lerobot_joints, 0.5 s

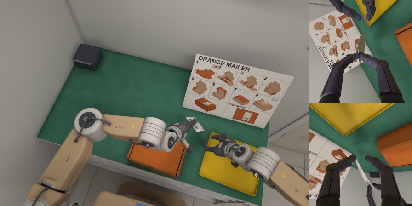R joints 102 47 -100 115 -55 -7 18, 459 -181 943, 38 39 -84, -75 66 -3, 21, tips 0 -19 146, 0 18 147. L joints 93 -3 -80 89 -72 -38 133, 483 -86 999, 60 -40 -69, -52 46 -72, 0, tips 0 3 144, 0 -7 145. Torso joints 467. Base. Camera 147 -23 1896, 39 11 -91, 28 -96 0
{"right_j1.pos": 102.5, "right_j2.pos": 46.8, "right_j3.pos": -99.7, "right_j4.pos": 114.9, "right_j5.pos": -54.6, "right_j6.pos": -6.9, "right_j7.pos": 18.5, "right_grip.pos": 16, "right_thumb_x.pos": 0.0, "right_thumb_y.pos": -18.9, "right_thumb_z.pos": 146.4, "right_index_x.pos": 0.0, "right_index_y.pos": 18.4, "right_index_z.pos": 146.5, "left_j1.pos": 92.6, "left_j2.pos": -2.9, "left_j3.pos": -79.5, "left_j4.pos": 89.2, "left_j5.pos": -72.2, "left_j6.pos": -37.7, "left_j7.pos": 133.2, "left_grip.pos": 0, "left_thumb_x.pos": 0.0, "left_thumb_y.pos": 2.6, "left_thumb_z.pos": 143.7, "left_index_x.pos": 0.0, "left_index_y.pos": -7.3, "left_index_z.pos": 144.9, "t1.pos": 467.0, "forward.pos": 0.0, "left.pos": 0.0, "turn_left.pos": 0.0}

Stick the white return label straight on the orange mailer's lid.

{"right_j1.pos": 102.5, "right_j2.pos": 47.0, "right_j3.pos": -99.7, "right_j4.pos": 115.2, "right_j5.pos": -54.6, "right_j6.pos": -7.0, "right_j7.pos": 18.6, "right_grip.pos": 17, "right_thumb_x.pos": 0.0, "right_thumb_y.pos": -19.1, "right_thumb_z.pos": 146.5, "right_index_x.pos": 0.0, "right_index_y.pos": 18.9, "right_index_z.pos": 146.8, "left_j1.pos": 92.7, "left_j2.pos": -3.0, "left_j3.pos": -79.5, "left_j4.pos": 89.3, "left_j5.pos": -72.4, "left_j6.pos": -37.8, "left_j7.pos": 133.5, "left_grip.pos": 0, "left_thumb_x.pos": 0.0, "left_thumb_y.pos": -22.9, "left_thumb_z.pos": 126.2, "left_index_x.pos": 0.0, "left_index_y.pos": 34.2, "left_index_z.pos": 112.4, "t1.pos": 467.0, "forward.pos": -24.0, "left.pos": -35.2, "turn_left.pos": 7.1}
